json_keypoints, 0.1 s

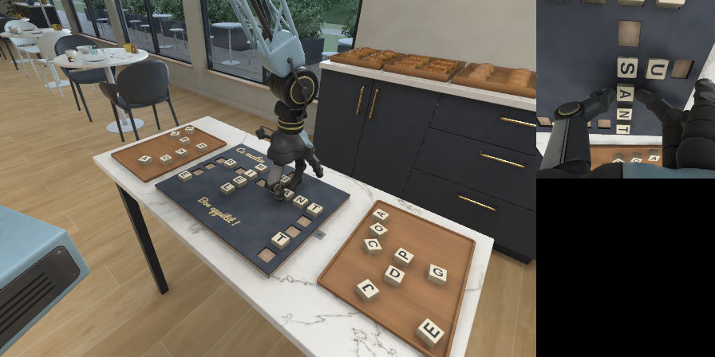R 610 -251 42, 0 -1 -100, 94 -35 0, 31, tips 0 -28 176, 30 115 165, 0 26 178, -30 115 165. Camera 58 -404 485, 76 29 -58, 36 -93 1
{"arm": {"points": [609.5, -250.4, 161.7, 585.5, -242.6, 41.7, 633.5, -260.4, 41.8], "thumb": [0.0, -28.4, 175.7], "index": [30.3, 115.1, 164.9], "middle": [0.0, 26.0, 178.1], "ring": [-30.3, 115.0, 164.6]}}

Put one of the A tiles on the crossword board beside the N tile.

{"arm": {"points": [609.2, -250.1, 161.6, 582.2, -241.2, 41.5, 636.4, -261.3, 41.7], "thumb": [0.0, -32.5, 175.7], "index": [30.3, 116.1, 163.9], "middle": [0.0, 29.4, 178.0], "ring": [-30.3, 115.5, 164.5]}}
